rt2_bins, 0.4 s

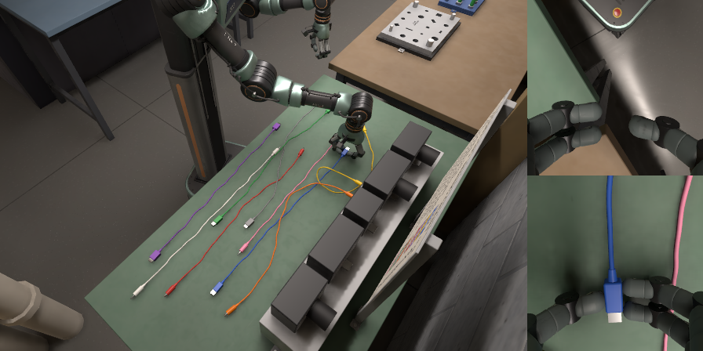R 547 -134 2, -4 4 -100, -95 30 5, 14, tips 0 -17 129, 12 14 131, -12 14 130. L 333 280 89, 0 0 -100, -64 77 0, 23, tips 0 21 129, 12 -19 130, -12 -19 130. Base. Camera 541 -941 954, -20 53 -82, 94 33 -2

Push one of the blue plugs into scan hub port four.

0 123 114 168 128 128 106 211 128 127 128 128 131 128 128 131 128 128 128 128 128 128 128 208 128 128 128 128 128 128 128 128 128 128 128 128
